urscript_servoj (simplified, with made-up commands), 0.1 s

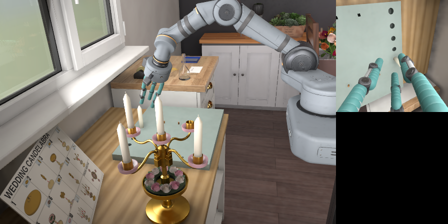R joints 65 -66 48 75 -31 41 60, 696 -186 234, 39 -19 -90, 78 59 21, 40. Torso joints 796. Camera 263 933 746, 27 -86 -43, -96 -27 -7
servoj([1.1305, -1.1560, 0.8437, 1.3045, -0.5334, 0.7159, 1.0515])
rq_move(175)
set_torso([0.796])

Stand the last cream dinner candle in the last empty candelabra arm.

servoj([1.0629, -0.9787, 0.9699, 1.1526, -0.4524, 0.6878, 0.8805])
